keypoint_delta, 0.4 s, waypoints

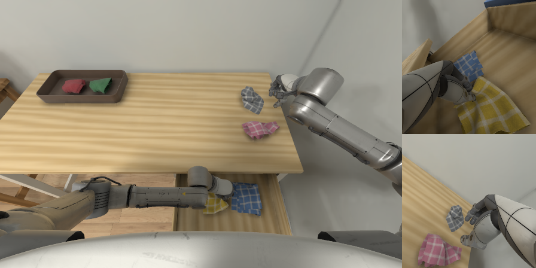R 288 476 485, 0 99 17, 0 -17 99, 36, tips 14 25 134, 25 77 135, 7 77 135, -11 77 131. L 98 815 200, 0 100 0, -100 0 0, 0, tips 17 -43 136, 26 -56 136, 6 -56 136, -11 -52 131. Base. Head 0 56. Camera 1518, 0 83 56, 100 0 0

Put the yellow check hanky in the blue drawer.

R500500500t500500500i500499500m500499500r500499500 L498500500t503480493i497512496m500507497r500501500 B500500500
